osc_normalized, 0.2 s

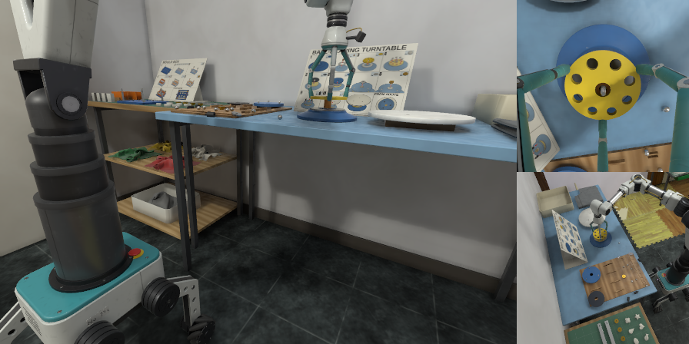R 612 -435 853, 0 0 -100, -74 67 0, 113, tips 0 -62 199, 54 31 200, -56 32 200. Base. Camera -245 -678 879, 81 49 -33, 52 -85 2

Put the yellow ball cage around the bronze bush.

[-0.002, 0.002, -0.006, 0.000, 0.000, 0.000, -0.13, 0.000, 0.000, 0.000, 0.007, -0.004, -0.003, 0.000, 0.000, 0.000, 0.000, 0.000, 0.000]
